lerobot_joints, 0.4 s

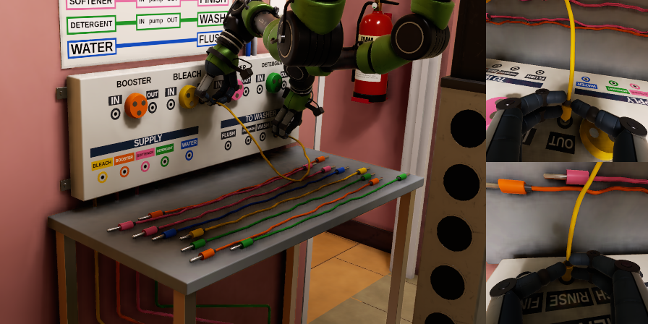R joints 2 6 73 -35 -61 -82, 564 -269 70, 28 15 -95, -17 98 10, 4, tips 0 -10 127, 12 11 130, -12 12 132. L joints -31 14 86 -38 -103 -60, 549 28 204, 29 -10 -95, 0 99 -10, 8, tips 0 14 129, 12 -9 130, -12 -12 131. Torso joints 816. Base. Camera -532 1157 530, 63 -72 -29, -75 -66 4
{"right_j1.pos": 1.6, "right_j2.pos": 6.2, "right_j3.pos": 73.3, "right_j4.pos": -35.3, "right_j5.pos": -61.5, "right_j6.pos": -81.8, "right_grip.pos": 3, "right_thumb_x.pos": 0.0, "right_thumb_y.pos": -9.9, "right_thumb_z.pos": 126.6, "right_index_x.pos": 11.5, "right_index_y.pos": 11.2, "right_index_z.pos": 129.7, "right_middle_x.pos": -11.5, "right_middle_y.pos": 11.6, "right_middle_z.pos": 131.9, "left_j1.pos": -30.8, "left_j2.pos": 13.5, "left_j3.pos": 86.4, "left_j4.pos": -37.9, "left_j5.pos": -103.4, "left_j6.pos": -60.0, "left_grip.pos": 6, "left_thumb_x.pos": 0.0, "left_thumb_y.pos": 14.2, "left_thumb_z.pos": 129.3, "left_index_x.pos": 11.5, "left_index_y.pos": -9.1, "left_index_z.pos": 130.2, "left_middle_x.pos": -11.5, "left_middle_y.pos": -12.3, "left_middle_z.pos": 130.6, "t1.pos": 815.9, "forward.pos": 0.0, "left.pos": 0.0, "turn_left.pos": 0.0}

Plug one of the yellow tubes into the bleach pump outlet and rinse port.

{"right_j1.pos": 1.4, "right_j2.pos": 6.5, "right_j3.pos": 72.9, "right_j4.pos": -35.3, "right_j5.pos": -61.2, "right_j6.pos": -81.8, "right_grip.pos": 0, "right_thumb_x.pos": 0.0, "right_thumb_y.pos": 10.3, "right_thumb_z.pos": 110.6, "right_index_x.pos": 11.5, "right_index_y.pos": -6.9, "right_index_z.pos": 118.1, "right_middle_x.pos": -11.5, "right_middle_y.pos": -9.0, "right_middle_z.pos": 117.6, "left_j1.pos": -30.4, "left_j2.pos": 14.2, "left_j3.pos": 85.5, "left_j4.pos": -37.8, "left_j5.pos": -103.0, "left_j6.pos": -60.2, "left_grip.pos": 0, "left_thumb_x.pos": 0.0, "left_thumb_y.pos": -3.6, "left_thumb_z.pos": 115.9, "left_index_x.pos": 11.5, "left_index_y.pos": 4.3, "left_index_z.pos": 121.6, "left_middle_x.pos": -11.5, "left_middle_y.pos": 3.3, "left_middle_z.pos": 121.1, "t1.pos": 815.9, "forward.pos": 0.1, "left.pos": 0.0, "turn_left.pos": 0.0}
